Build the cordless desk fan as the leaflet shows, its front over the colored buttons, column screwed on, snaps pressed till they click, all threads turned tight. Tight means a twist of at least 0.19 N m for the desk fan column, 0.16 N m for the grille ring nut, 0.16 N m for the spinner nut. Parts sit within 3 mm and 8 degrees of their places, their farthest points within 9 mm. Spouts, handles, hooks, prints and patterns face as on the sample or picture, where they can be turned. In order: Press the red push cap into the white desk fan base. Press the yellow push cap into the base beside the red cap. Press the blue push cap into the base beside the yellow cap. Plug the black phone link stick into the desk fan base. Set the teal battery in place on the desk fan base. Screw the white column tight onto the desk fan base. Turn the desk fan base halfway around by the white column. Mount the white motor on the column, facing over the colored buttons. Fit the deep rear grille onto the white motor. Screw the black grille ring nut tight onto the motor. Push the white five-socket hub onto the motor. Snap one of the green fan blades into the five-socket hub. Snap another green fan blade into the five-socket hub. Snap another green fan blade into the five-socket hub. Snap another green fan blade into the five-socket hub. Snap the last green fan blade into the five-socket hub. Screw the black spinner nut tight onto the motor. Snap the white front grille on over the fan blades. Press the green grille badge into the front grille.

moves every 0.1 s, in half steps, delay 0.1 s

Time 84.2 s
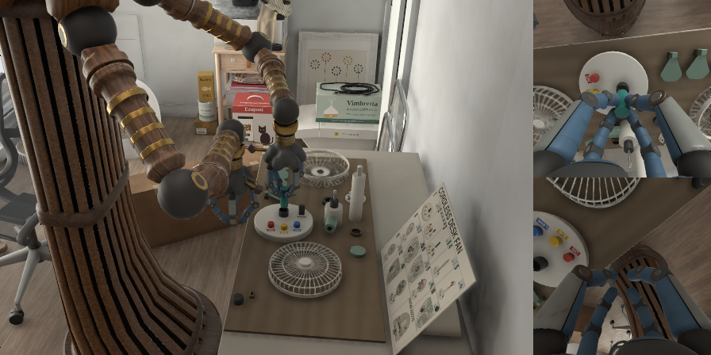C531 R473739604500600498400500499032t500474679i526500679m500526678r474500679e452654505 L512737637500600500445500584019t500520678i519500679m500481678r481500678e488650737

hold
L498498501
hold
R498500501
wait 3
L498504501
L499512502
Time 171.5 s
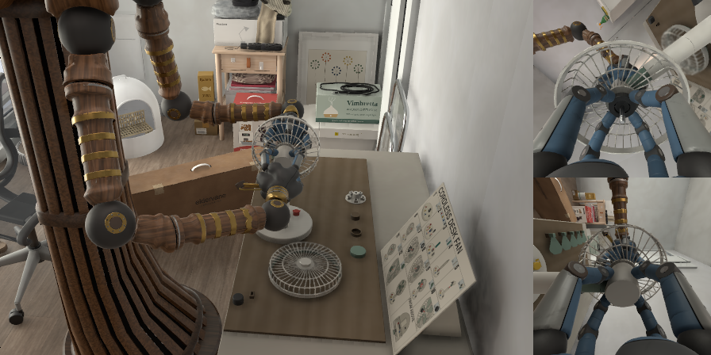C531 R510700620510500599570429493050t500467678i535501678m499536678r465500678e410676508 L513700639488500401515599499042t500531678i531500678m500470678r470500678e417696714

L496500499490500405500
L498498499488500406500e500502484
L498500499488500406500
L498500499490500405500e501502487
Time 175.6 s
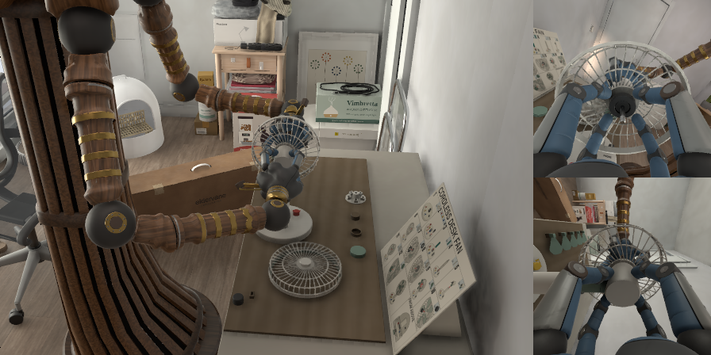C531 R510700620510500599570429493050t500467678i535501678m500536678r465500678e410676508 L513700640489501401495400500060t500540678i539500679m500460679r460500679e422686742

L498498499510498601500e522474542
L498498501510498603500
L498500501512500603500
L498500501511500605500
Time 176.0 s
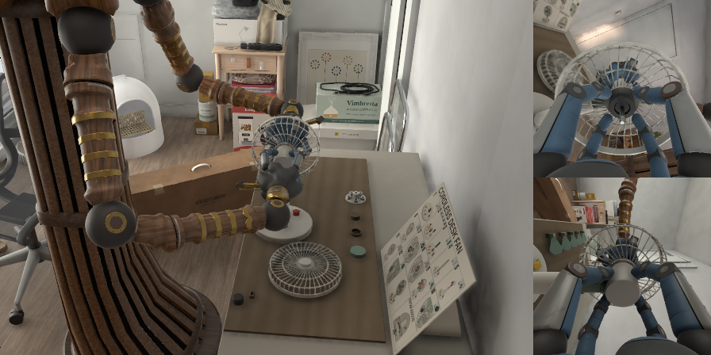C531 R510700620510500599570429493050t500467678i535501678m500536678r465501678e410676508 L513700640489500401567426492060t500540678i539500679m500460679r460500679e427680752

L498498501511500607500
L496498501513500606500e535460544
L498498499512500603500
L498498501507498571500
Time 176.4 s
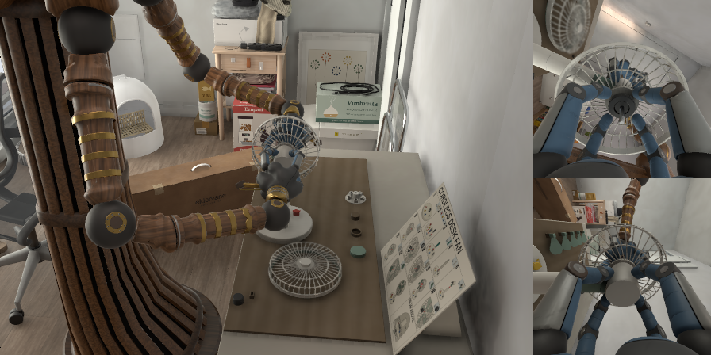C531 R510700620510500599570429493050t500467678i535501678m500537678r465501678e410676508 L513700640488500401599497488060t500540678i539500679m500460679r460500679e434672761

hold
Ri458499475m500461477r540500477 L496498499501500504500
L498498499
hold
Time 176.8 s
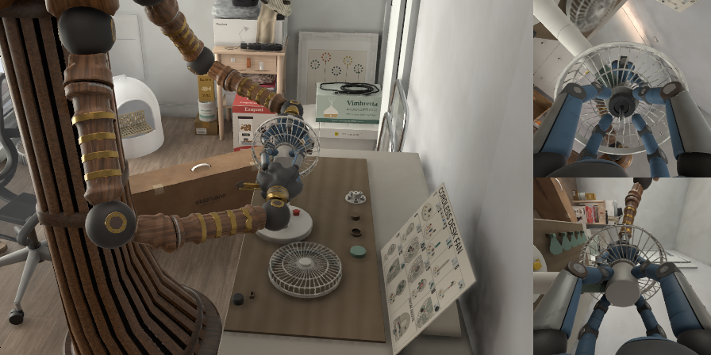C531 R510700620510500599570429493050t500467678i535501678m500537678r465500678e410676508 L512700640489500401599510489060t500540678i539500679m500460679r460500679e435670762

hold
hold
Lt500497500i496500500m500504500r505500500
Lt500496500i495500500
Lm500504500r505500500
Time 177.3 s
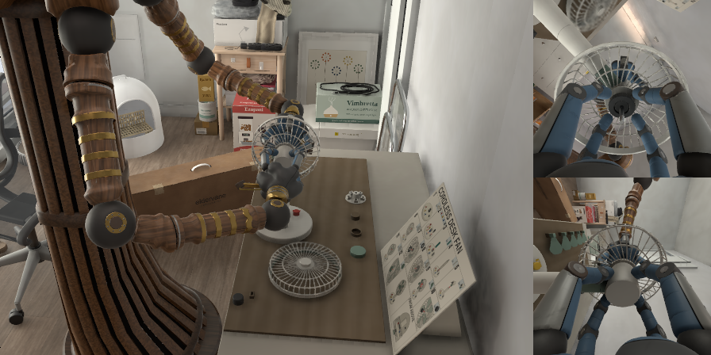C531 R510700620510500599570429493050t500467678i535501678m500537678r465500678e410676507 L513700640489500401599510489054t500537678i536500679m500463679r464500679e435670762

Lt500496500i495500500m500504500r505500500
Lt500496500i495500500m500504500r505500500
Li495500500m500504500r505500500
Lt500496501i500500499m500505500r501500500
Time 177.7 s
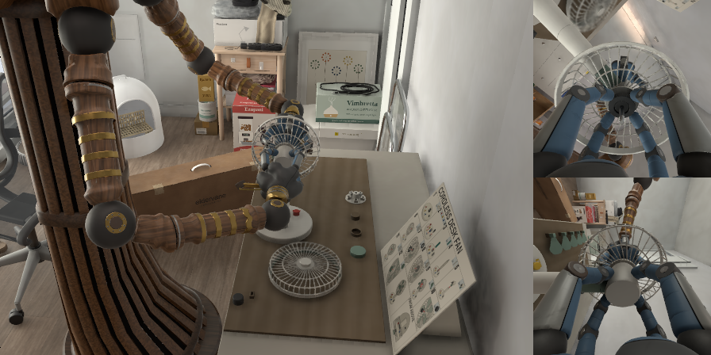C531 R510700620510500599570429493050t500467678i535501678m500537678r465500678e410676507 L513700640489500401599510489048t500533678i533500679m500466679r467500680e435670762

Lt500498499i494500497m500504498r506500497
Lt500489495i480500491m500518492r520500491
Lt500480489i468500483m500530483r532500482
L498500499499500490500t500477487i464500479m500534480r536500479
L496500499495500466500i465500480
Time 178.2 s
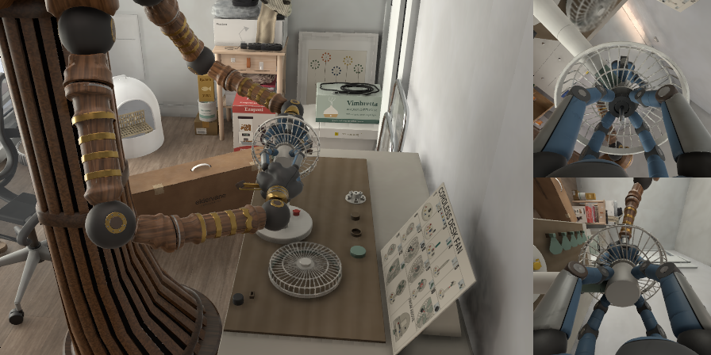C531 R510700620510500599570429493050t500467678i535501678m499537678r465500678e410676507 L513700640489500401599509489043t500531678i531500678m500468678r469500678e435671762

L495500497491500438500
L495498497490500413500e474532466
L496498499490500399500m502532481r535498479
R498498499500500500500 L498500499489500395500
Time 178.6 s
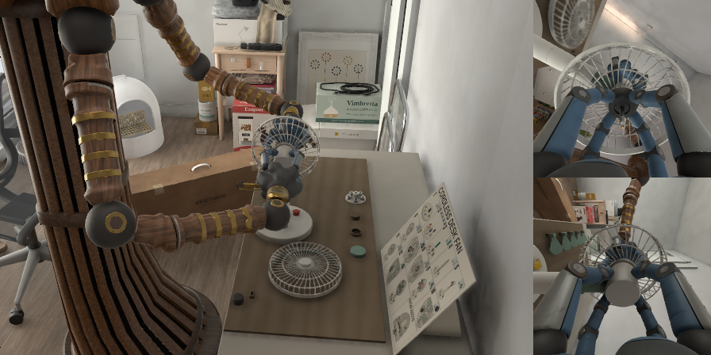C531 R510700620510500599570429493050t500467678i535501678m500536678r465500678e410676508 L512700639489500401590458490042t500531677i530499678m499469678r469501678e428678755

L498500499487500396500
L496500499488500397500e480530458
L498500499490500397500i467502481m503532481
L498500499490500399500
